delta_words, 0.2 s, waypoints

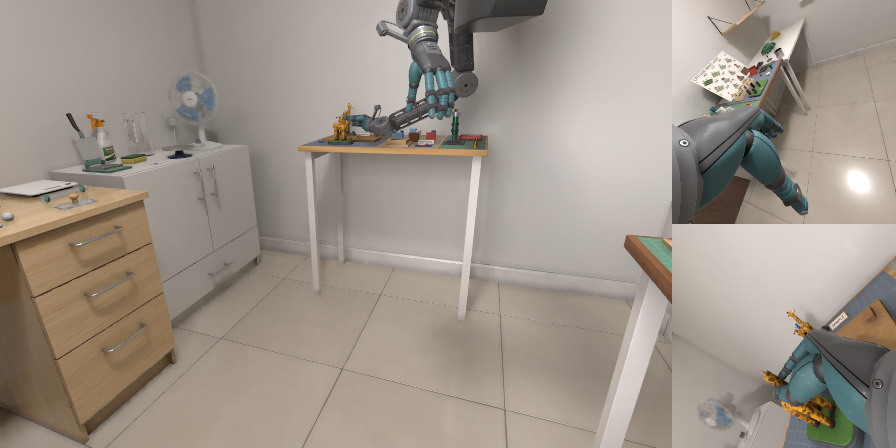R 45 123 1767, -96 -9 27, 27 -2 96, 4, tips 16 32 124, 16 59 126, 7 44 68, -10 41 60. L 183 46 820, -7 100 4, -26 -6 96, 96, tips 15 12 123, 21 -106 124, 4 -106 125, -13 -107 122. Base. Camera 1063, -1 34 94, 100 3 0

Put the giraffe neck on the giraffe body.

R down 2 tipaway 1 tipright 1 close 4t500505499i501494498m500500499r500500500 L right 0 B500500500
